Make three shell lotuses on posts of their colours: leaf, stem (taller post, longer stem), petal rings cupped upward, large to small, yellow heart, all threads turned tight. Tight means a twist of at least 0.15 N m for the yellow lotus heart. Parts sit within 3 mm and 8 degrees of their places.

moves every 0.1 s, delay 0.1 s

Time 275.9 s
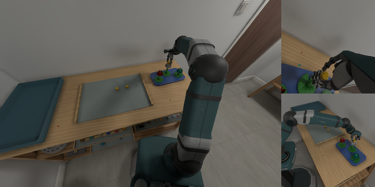C553 R560616422500600500511500599009t501528625i530559626m507545570e551546307

Rt510513499i493487496
Rt510513498i492487495
Rt511508499i494490496
hold
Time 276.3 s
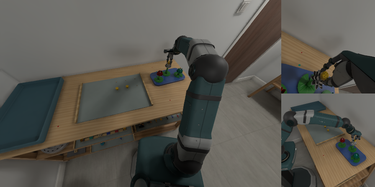C553 R560616422500600500511500599001t503534624i527555626m507545570e551546307

Rt511508499
hold
Rt510509499i495489496
hold
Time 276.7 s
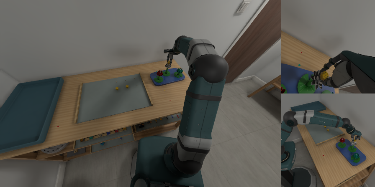C553 R560616422500600500511500599003t505532625i527556626m507545570e551546307

Rt511509498
Ri495489495
Rt510510498
Rt504509498i497491496
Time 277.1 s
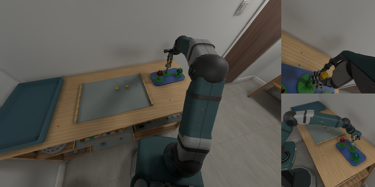C553 R560616422500600500511500599006t506530625i525557626m507545570e551546307

Rt498502499i501499499
Rt496497500i504503500
Rt498496500i502504500
Rt503495500i497505500
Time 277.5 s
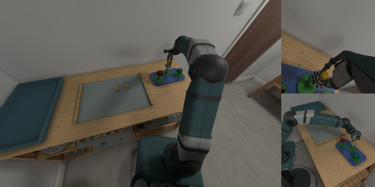C553 R560616422500600500511500599009t504529624i527560626m507545570e551546307

Rt508495500i492505500
Rt510496500i490503500
Rt499501500i501500500
Rt501502500i498502500m500499503
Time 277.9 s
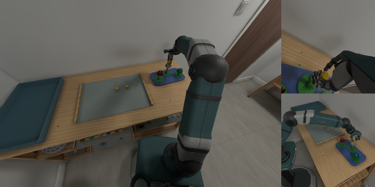C553 R560616422500600500511500599017t512523625i518565626m507545570e551546307

Rt504502500i497503500m500499504
Rm500499504
Rt504508500i497495500
Rt502507500
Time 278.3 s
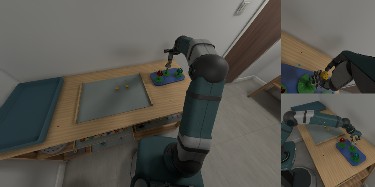C553 R560616422500600500511500599015t514525625i517567626m507544573e551546307

Rt501502499i500493499
R500501501i501492499
Rt501507499i501495499
Rt501514497i501492497m500500498
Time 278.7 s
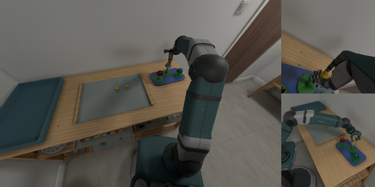C553 R560616422500600500511500599011t514526625i516561626m507543574e551546307

Rt502519496i502488496m500500497
Ri502487495m500500497
Rm500500497
Rm500500497
Rm500500497
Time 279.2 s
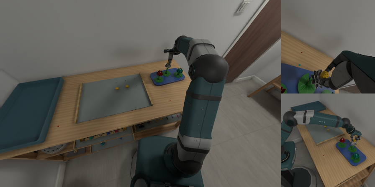C553 R560616422500600500511500599009t514528625i516561625m507544570e551546307

hold
Rm500500497
hold
Rm500500497
hold
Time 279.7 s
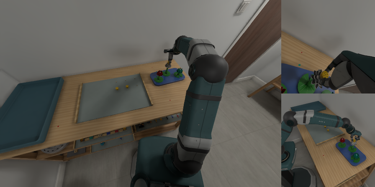C553 R560616422500600500511500599009t514528625i516561625m507544565e551546307

Rm500500497
hold
hold
Rm500501499
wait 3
Rt501507498i501493498m500500501
Rt500496500i500504500m500500502
Rt498496500i502505500m500499503
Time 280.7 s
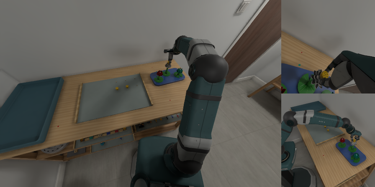C553 R560616422500600500511500599011t514527625i516561625m507545563e551546307

Rt493498500i506503500m500499503
Rt488502500i511498500
Rt487506500i513493500m500500502
Rt491508500i508492500
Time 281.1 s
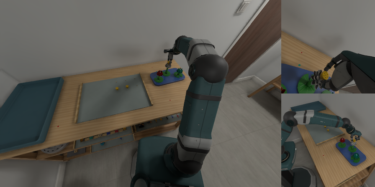C553 R560616422500600500511500599013t505525625i525563626m507544566e551546307

Rt500510500i501491499m500500502
Rt508513499i494488497
Rt512513498i492486495
Rt512508499i493490496
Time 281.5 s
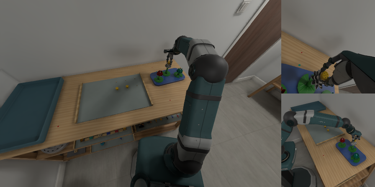C553 R560616422500600500511500599000t501534625i529555625m507544568e551546307

Rt512507500
Rt512508499m500500501
Rt512509498i494489495
Rt513510497i494489495
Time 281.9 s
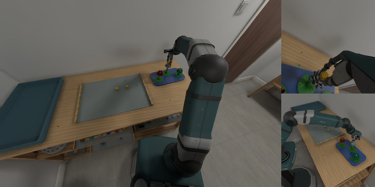C553 R560616422500600500512500599003t504532625i526556626m507544569e551546307

Rt514511497i494489495
Rt514512496i495488494
Rt513514496i496487495
hold
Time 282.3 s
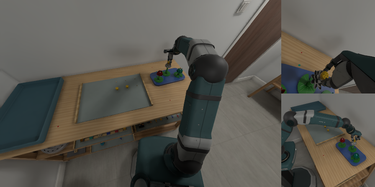C553 R560616422500600500511500599007t508529625i520559626m507544569e551546307

Rt506499500i498502500
Rt505496500i499505500
Rt504496500i499505500
Rt498498500i504503500
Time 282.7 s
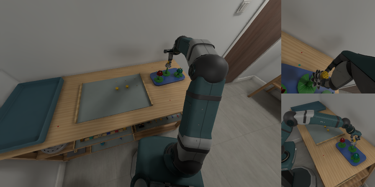C553 R560616422500600500511500599012t513526625i515562626m507544569e551546307

Rt490501500i510499500
Rt486506500i514495500
Rt487508500i512493500
Rt495509500i504492499
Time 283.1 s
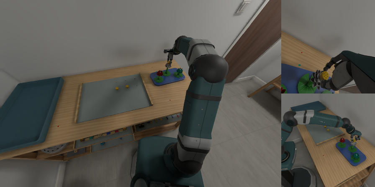C553 R560616422500600500511500599011t503526625i528561626m507544569e551546307

Rt505512499i497489497
Rt511514499i492486496
Rt513508500i493489497
Rt512507499
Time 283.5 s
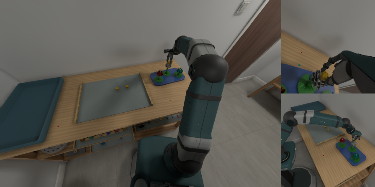C553 R560616422500600500512500599000t502534625i528555625m507544569e551546307

Rt513508499i494490496
Rt513509498i494490495
Rt514510497i494490494
Rt515511497i494490495
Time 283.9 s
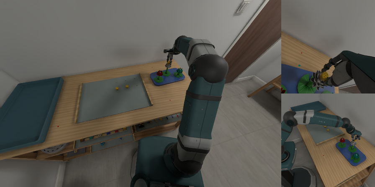C553 R560616422500600501511500599003t503532625i525556626m507544569e551546307

Rt515512497i494490495
Rt515513497
hold
Rt508499500i497501500
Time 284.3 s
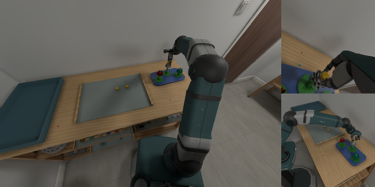C553 R560616422500600500511500599008t508529625i518559625m507544569e551546307

Rt506497500i498504500
Rt505496500i499505500
Rt500497500i501504500
Rt492500500i507501500
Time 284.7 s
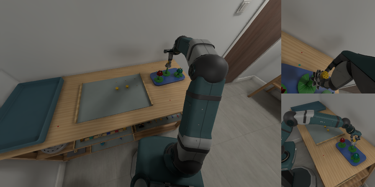C553 R560616422500600500511500599014t515525625i515563625m507544569e551546307

Rt486504500i512497500
Rt486508500i513493500
Rt492509500i508492500
Rt502511499i500490498
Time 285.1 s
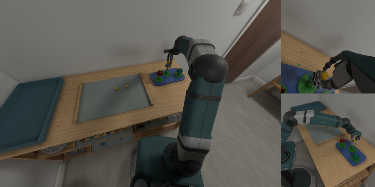C553 R560616422500600500511500599009t500528626i529560626m507544569e551546307

Rt510513499i494487497
Rt511513498i492486495
Rt512507499i493490496
Rt512507499
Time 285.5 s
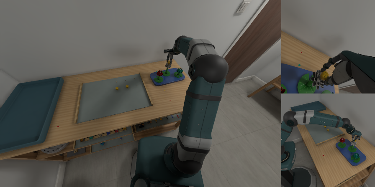C553 R560616422500600500511500599000t502535625i528555626m507544569e551546307

Rt514508499i494490495
Rt514509498i494490495
Rt515510498i493490495
Rt516511497
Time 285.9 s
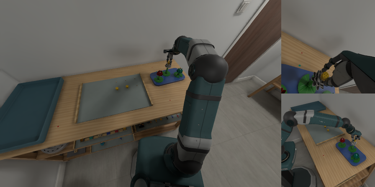C553 R559616422500600500511500599003t502532624i525557626m507544569e550546307

Rt517512497i495488495
Rt517514497
Ri498488496
Rt509498500i497503500
